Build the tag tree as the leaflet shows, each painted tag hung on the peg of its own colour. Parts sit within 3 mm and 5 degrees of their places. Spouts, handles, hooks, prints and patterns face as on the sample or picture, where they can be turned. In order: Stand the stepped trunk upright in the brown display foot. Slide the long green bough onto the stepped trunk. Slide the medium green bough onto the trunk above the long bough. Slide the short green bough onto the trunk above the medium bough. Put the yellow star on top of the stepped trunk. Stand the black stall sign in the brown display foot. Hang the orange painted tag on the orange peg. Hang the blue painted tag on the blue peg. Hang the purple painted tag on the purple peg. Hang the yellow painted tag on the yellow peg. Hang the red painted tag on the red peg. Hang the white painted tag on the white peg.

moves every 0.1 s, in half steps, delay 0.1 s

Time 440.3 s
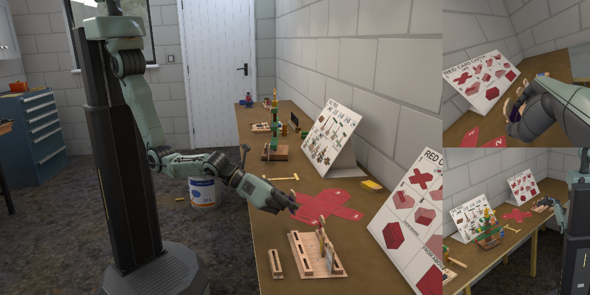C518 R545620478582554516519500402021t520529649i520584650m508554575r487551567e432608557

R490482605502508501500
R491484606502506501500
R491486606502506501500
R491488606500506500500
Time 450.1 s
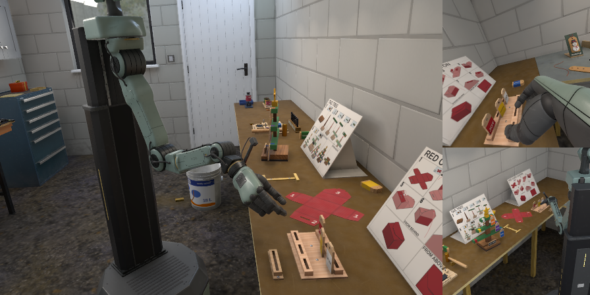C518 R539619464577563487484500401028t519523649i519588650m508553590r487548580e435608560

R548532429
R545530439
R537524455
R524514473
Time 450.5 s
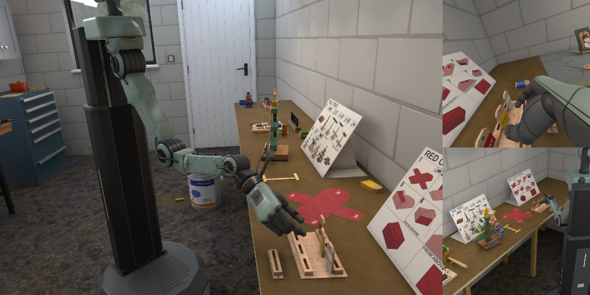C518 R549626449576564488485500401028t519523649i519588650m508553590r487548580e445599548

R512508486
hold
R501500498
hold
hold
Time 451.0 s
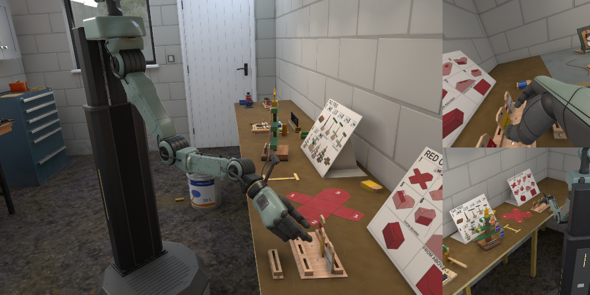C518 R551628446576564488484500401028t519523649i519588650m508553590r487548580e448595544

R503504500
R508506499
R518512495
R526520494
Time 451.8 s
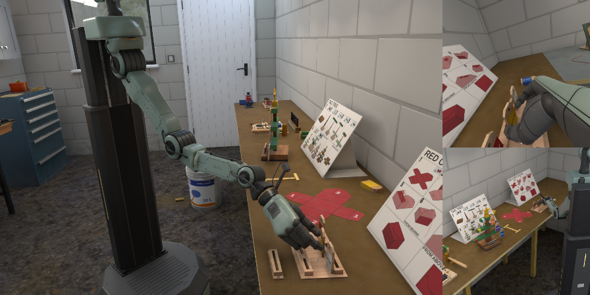C518 R559635445575565488484500401028t519523649i519588650m508553590r487548580e455589540

R508506499
hold
hold
Rt500501500
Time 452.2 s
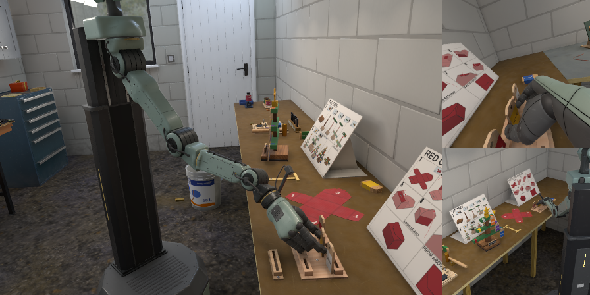C518 R561636444575565488484500401028t519523649i519588650m508553590r487548580e458586539

Rt500505500i500497500
Rt500506500i500496500
Ri500496500
Rt500505500i500495500
Rt500503499i500497499m500500499r500500499
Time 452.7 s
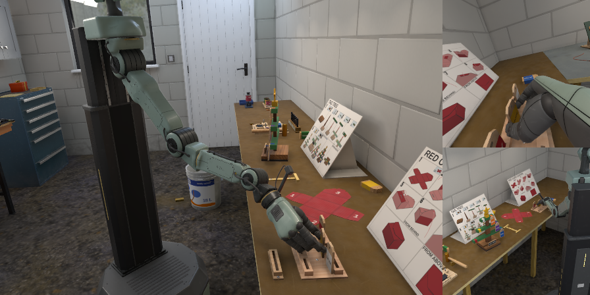C518 R561636444575565488484500401022t520528649i520586650m508553590r487548580e457586539

Rt500507498i501492498m500500497r500500497
Rt501512497i502488497m500499496r500500496
Rm500500496
R500496500t501512498m500500496r500500496
R500488500m500500496
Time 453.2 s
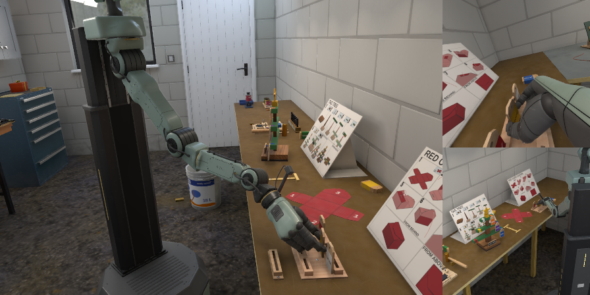C518 R561636444575565488484500401020t520529648i520584649m508552586r487548576e457586539

R500480500m500500496r500500497
R497472500m500500496r500501497
R489470502
R478470504m500500496r500501497
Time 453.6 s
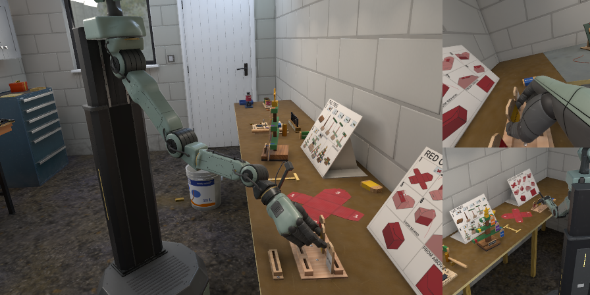C518 R560632444575565488484500401020t520529649i520584649m508553581r487549573e457587540

R475474504
R480482503m500501497r500501497
R490492500
R497500500
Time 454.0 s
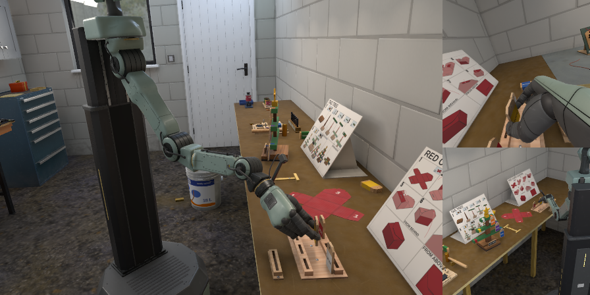C518 R556626445575565488484500401020t520529649i520584649m508553577r487550569e453591542

Ri501489498m500501499r500501499
hold
hold
R500496507
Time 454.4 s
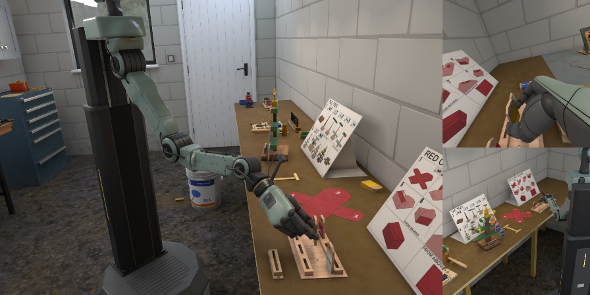C518 R555626445575565488484500401021t520530649i520585649m508554576r487551568e452592542

R498494516
R497492535
R496488558500502500500
R492486580
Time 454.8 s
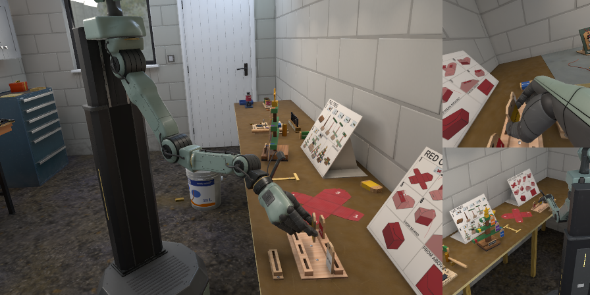C518 R555625449575565488484500401021t520530649i520585649m508554575r487551568e451594545

R489484595
R486484603
R484486606500500500500
R481490607
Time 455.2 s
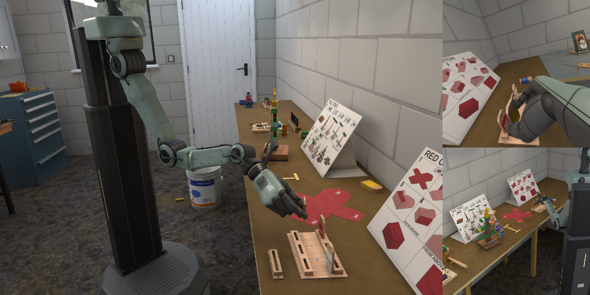C518 R553622469575565487483500401021t520530649i520585649m508554575r487551568e444603558

R478492607502498501500
R478494607
R481496607503498502500
R481496607
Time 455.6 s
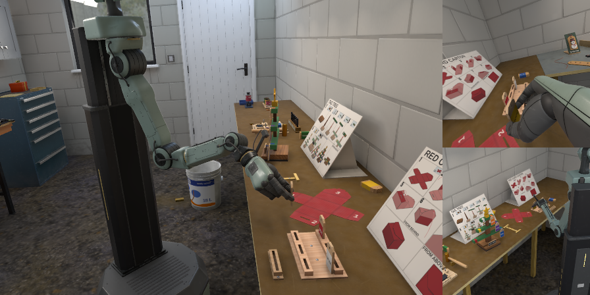C518 R548620492575565487483500401021t520530649i520585649m508554575r487551568e435610571

R478496607502496501500
R478498607502496501500
R481498607503496502500
R483500608504496501500
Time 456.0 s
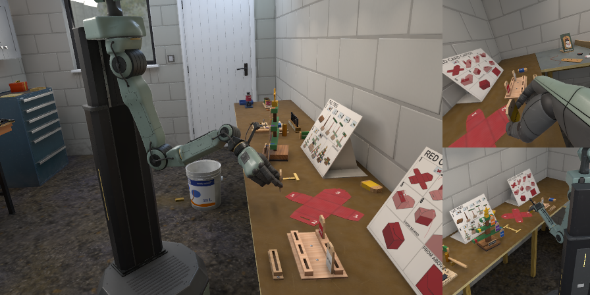C518 R543619516574566489484501401021t520530649i520585649m508554575r487551568e426614580

R483500608504496501500
R484498609502496501500
R487498608502496501500
R487500608503496502500
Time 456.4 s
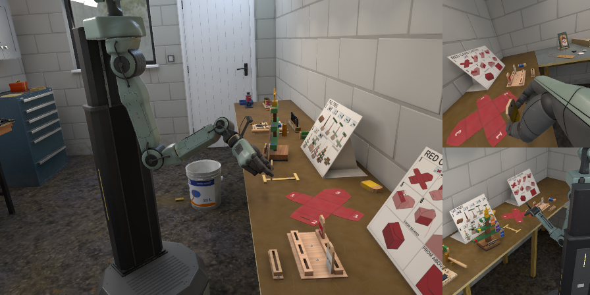C518 R538618539574567491486502401021t520530649i520585649m508554575r487551568e419616586

R487498608
R490498608502496501500
R492498609
R493498610503498502500
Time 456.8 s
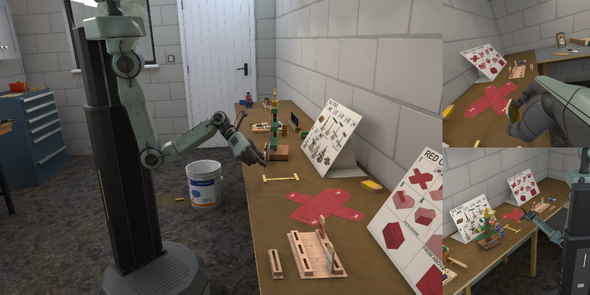C518 R535618563574567493488503401021t520530649i520585649m508554575r487551568e416616590

R496498610503498502500
R498496611
R499496612502498501500
R502496612
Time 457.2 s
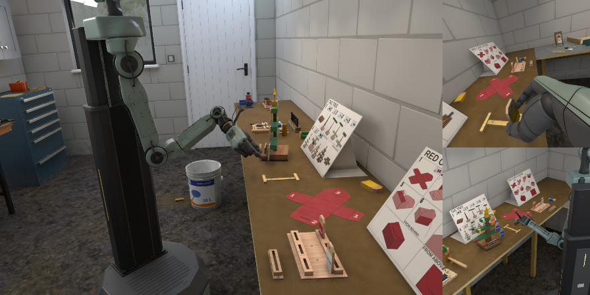C518 R534617587573568494488504401021t520530649i520585649m508554575r487551568e419616594

R503496610503498502500
R505494611
R508492611500498503500
R511492610500500503500
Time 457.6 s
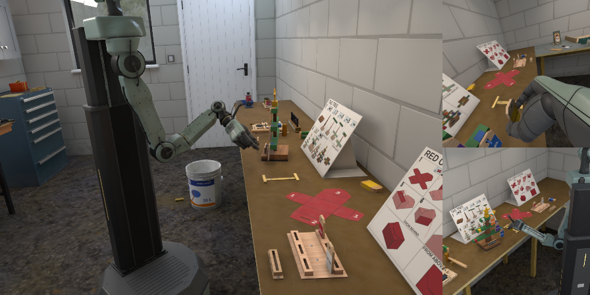C518 R534616611573568495489505401021t520530649i520585649m508554575r487551568e426613603

R512492611500502503500
R515490611
R519488609500502503500
R523488607500504503500
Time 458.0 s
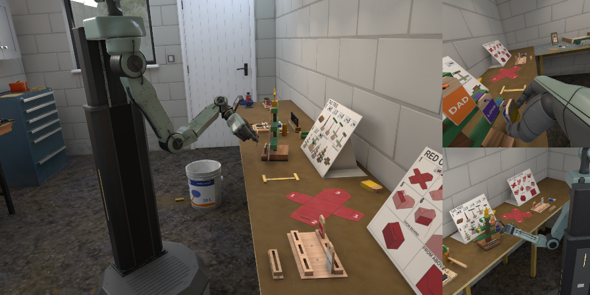C518 R536614635572569494487504401021t520530649i520585649m508554575r487551568e435608617

R527486607500504503500
R530486597499504502500
R529486584499504502500
R530486575500504503500
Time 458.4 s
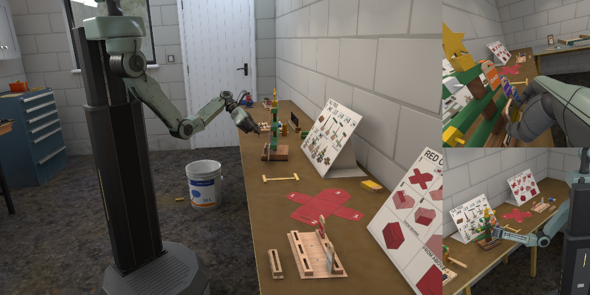C518 R541611658571570490483502401021t520530649i520585649m508554575r487551568e446596634

R531486563500506503500
R531488553499506502500
R530492538
R527496517502500501500
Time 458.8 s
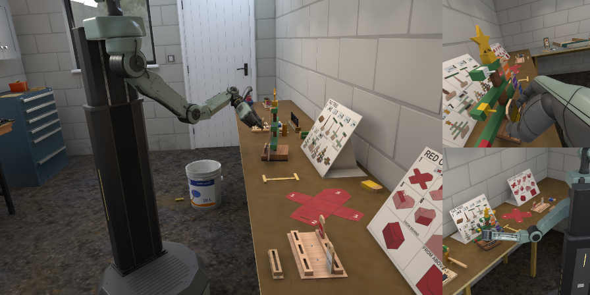C518 R548609672569571485478501402021t520530649i520585649m508554575r487551568e456580647

R519500501
R510500497
R501500498
hold
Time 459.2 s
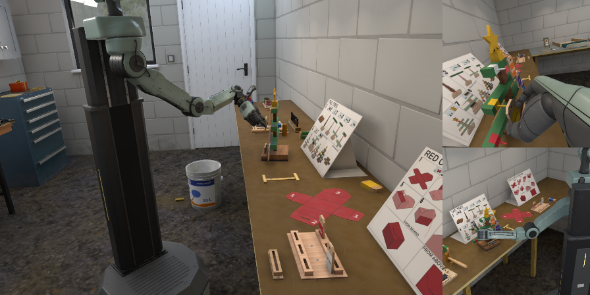C518 R552608674569571485478501403021t520530649i520585649m508554575r487551568e459575650

hold
hold
R503500500498500499500
R507500497498500496500
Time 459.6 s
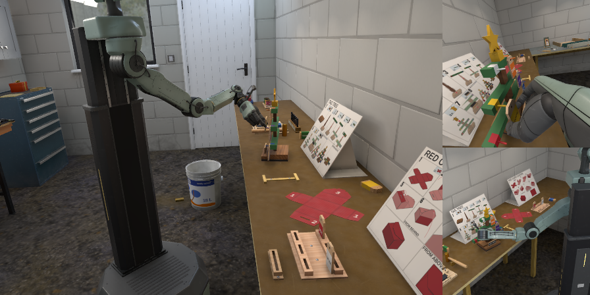C518 R552608674569571485478501402021t520530649i520585649m508554575r487551568e459575650

R511502498498498496500
R512502496498498496500
R512500496500500497500
R510502497
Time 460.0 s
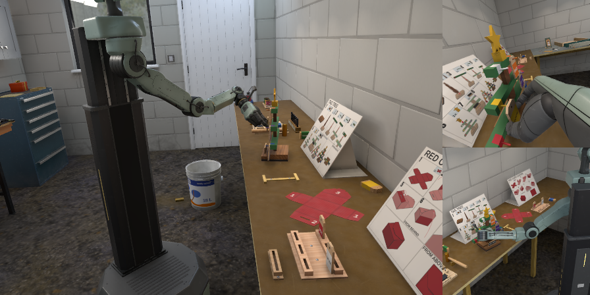C518 R555609674571569485479500402021t520530649i520585649m508554575r487551568e459575650

R507502497500500497500
R506500499
hold
R503498500
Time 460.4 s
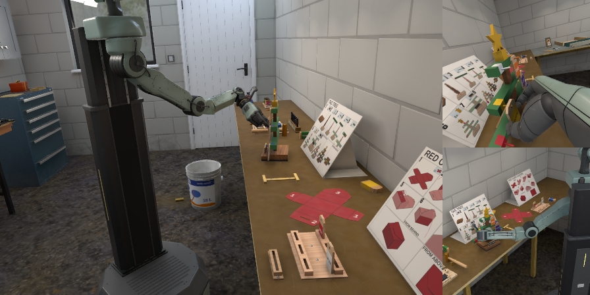C518 R556609673572568484478500402021t520530649i520585649m508554575r487551568e460574650

hold
hold
R503500500
R507502497
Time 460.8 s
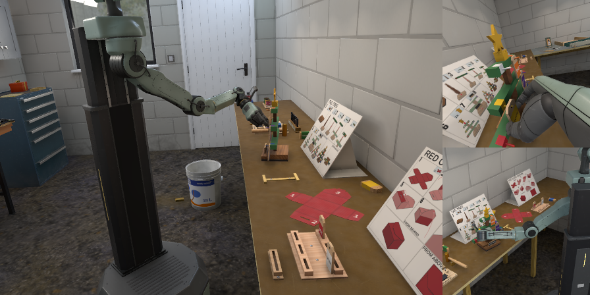C518 R556609673572568484479500402021t520530649i520585649m508554575r487551568e461573650

R511502495500500497500
R513502495
R513502495
R512502496
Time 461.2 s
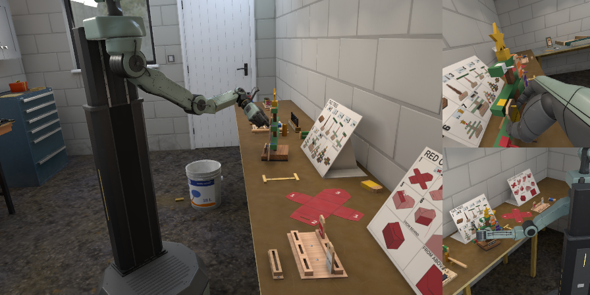C518 R559609673573567484478500402021t520530649i520585649m508554575r487551568e462572650

hold
hold
hold
hold
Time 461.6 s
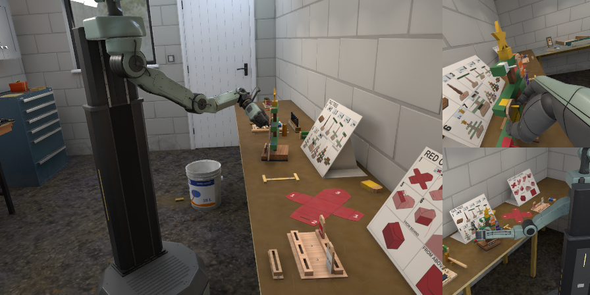C518 R560610672573567484479500402021t520530649i520585649m508554575r487551568e463571650

hold
R498498499
hold
hold
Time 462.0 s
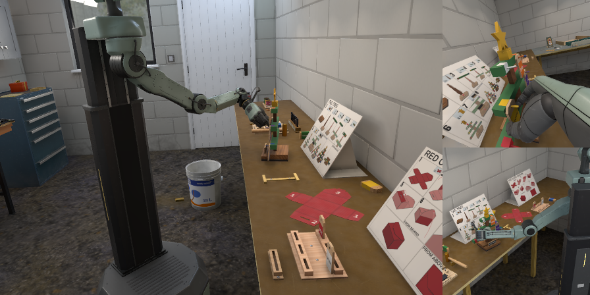C518 R560610672573567484479500402021t520530649i520585649m508554575r487551568e463571650

hold
R500500500
R500502500t501509498i501491499
Rt500503500i500497500
Rt500499500i500501500
hold
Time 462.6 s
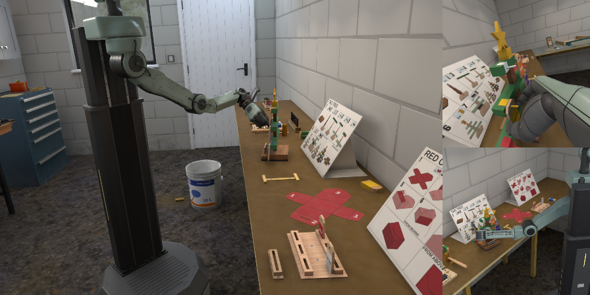C518 R560610672573567484479500402021t520530649i520585650m508554575r487551568e463571650

Rt500499500
Rt500499500i500501500
Rt500497500i500503500
Rt500493500i500506500m500499504r500499503
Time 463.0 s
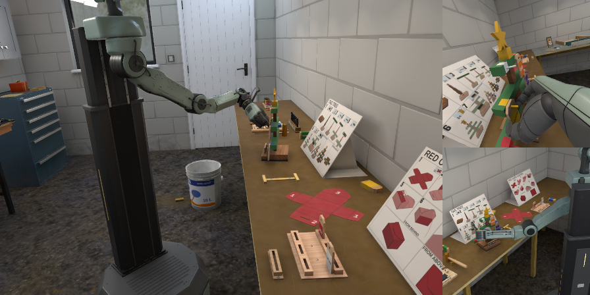C518 R560610672573567484479500402024t519527649i519587650m508554575r487551568e463571650

Ri500505500m500498508r500498507
Rt500496500i500502500m500498509r500497508
R499498502m500499509r500498508
R492492501i500499500
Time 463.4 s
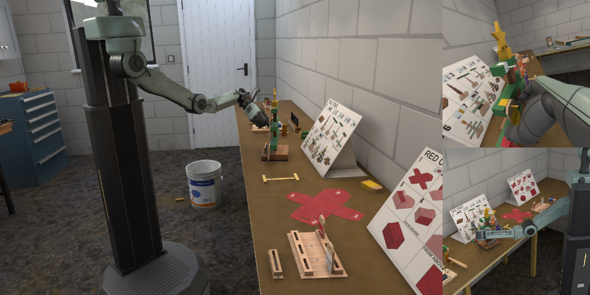C518 R560610672573567484479500402032t519521649i519592650m508552584r487549575e463571650

R483484503t500502500i500499500m500501505r500500504
R468476500501500498500
R456474493t500501500
R453484477500496497500t500501500i500499500
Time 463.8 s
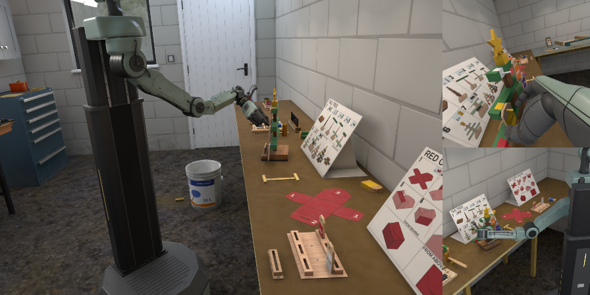C518 R555606672573567485479501402030t519523649i520591650m508553590r487548580e460575649

R457500460501492496500t501506499i501494499m500500498r500500499
R461510451502492497500t500501500i500500501m499500500r500501500
R463510445502494497500t500501500i500499500r500501500
R462512432501494496500t499498500m500500501r500500501
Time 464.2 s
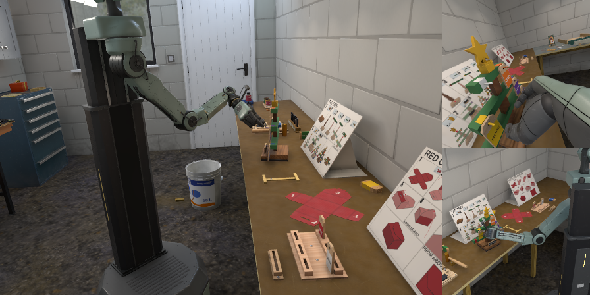C518 R546606664575566490484503401026t520525648i520589650m508553589r487549579e450589640

R463512420501494496500
R470512408501494496500t500499500
R473512396500494497500
R478510392500494497500
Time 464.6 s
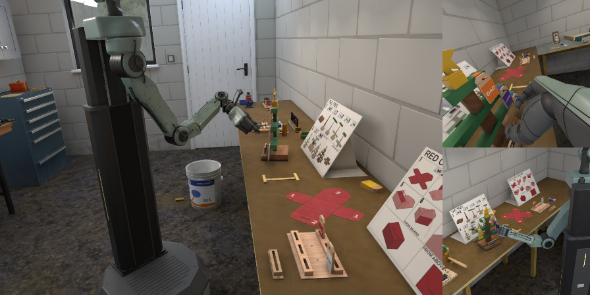C518 R539608646577564495490505401028t519524648i520589650m508553590r487548580e440603625

R484510391501496498500
R491510391500498500500
R497508390498498499500
R498508391498498499500
